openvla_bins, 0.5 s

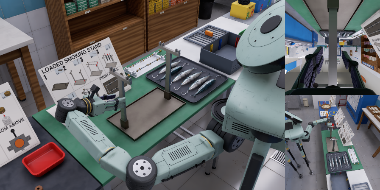R -111 20 1215, 68 -15 72, -70 -42 58, 50. Base. Camera 947, -2 -79 -61

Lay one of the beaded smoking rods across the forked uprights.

144 140 88 91 106 160 63 128 128 128
